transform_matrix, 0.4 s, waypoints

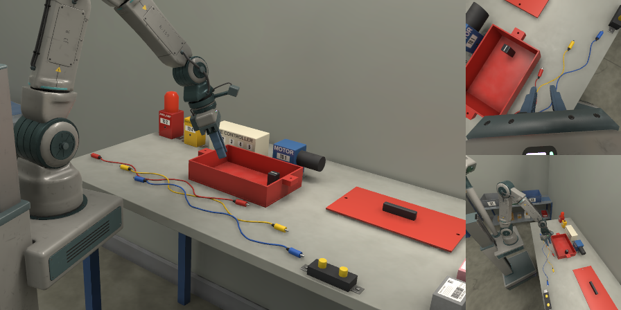R 373 -299 960, 13 -36 -92, -94 -34 0, 26. Base. Camera -875 -801 1470, 87 33 -36, 37 -93 5
matrix: 0.316 -0.940 0.130 0.373 -0.868 -0.342 -0.360 -0.299 0.383 0.001 -0.924 0.960; gripper: 0.026
base: 0.000 0.000 0.000

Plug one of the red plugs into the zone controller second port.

matrix: -0.073 -0.996 -0.043 0.407 -0.866 0.085 -0.492 -0.333 0.494 0.001 -0.869 0.887
